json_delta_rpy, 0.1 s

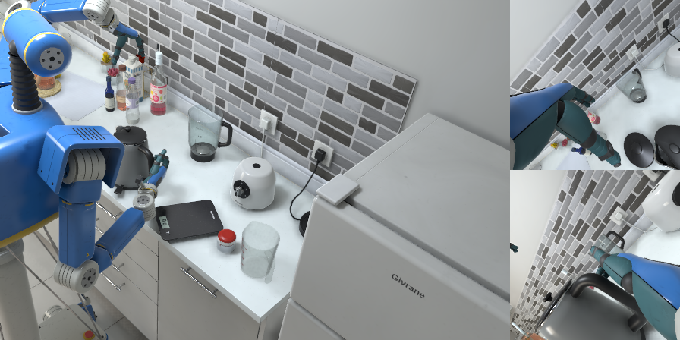R 430 -36 156, 20 97 14, 98 -20 -2, 0, tips 64 96 80, 23 81 105, 5 84 111. L 504 146 454, 0 0 -100, -100 0 0, 96, tips 15 12 123, 21 -106 124, 4 -106 125. Base. Camera -523 -1219 1292, 64 47 -60, 66 -74 12

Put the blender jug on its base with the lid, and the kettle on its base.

{"right": {"position": {"x": -2.0, "y": 6.5, "z": 0.8}}}
